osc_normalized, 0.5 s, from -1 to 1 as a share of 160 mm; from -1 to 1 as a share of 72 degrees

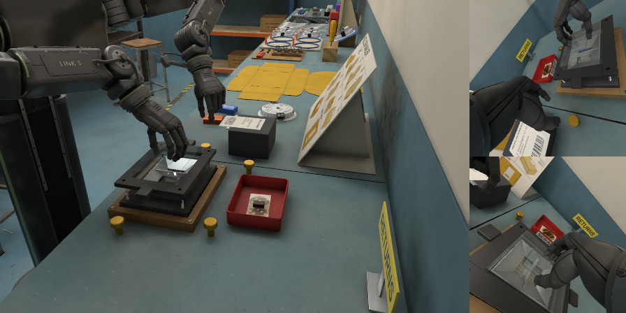R 461 -55 109, 0 0 -100, 97 24 0, 38, tips 12 12 105, 17 63 106, 3 63 105, -11 64 102, -24 59 92. L 438 133 118, 0 0 -100, -86 51 0, 22, tips 13 -16 105, 13 -63 105, 5 -37 62, -8 -34 56, -18 -33 50. Base. Camera 929 -600 473, -43 77 -47, 87 49 -1

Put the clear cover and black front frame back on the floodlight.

[0.002, 0.003, -0.015, 0.000, 0.000, 0.000, 0.41, 0.000, 0.000, 0.000, 0.000, 0.000, 0.000, 0.000, 0.000, 0.000, 0.000, 0.000, 0.000, 0.000, 0.000, 0.000, 0.000, 0.000, 0.000, 0.000, 0.000, 0.000, 0.47, 0.000, 0.000, 0.000, 0.000, 0.000, 0.000, 0.000, 0.000, 0.000, 0.000, 0.000, 0.000, 0.000, 0.000, 0.000, 0.000, 0.000, 0.000]
